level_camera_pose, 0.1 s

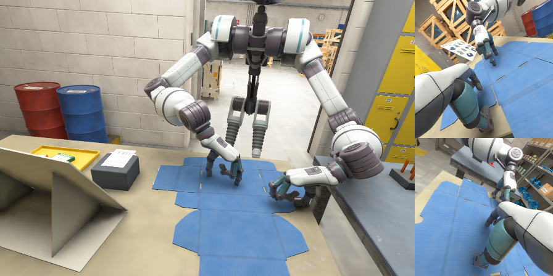R 86 476 656, 0 100 -1, 90 0 -43, 58, tips 21 4 153, 21 110 154, 8 54 93. L 282 487 547, -25 97 0, 97 25 -1, 31, tips 24 -22 135, 25 -92 135, 8 -54 93. Base. Camera 498, 3 44 90, 100 -6 0
R522619414500600499590500457058t500500500i500500500m500500500 L570622387475597500597525499031t500500500i500500500m500500500 B500500500

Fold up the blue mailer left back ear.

R521624415500600499590499457055t503504501i501501500 L569619386459591500591541499015t500495497i499500500
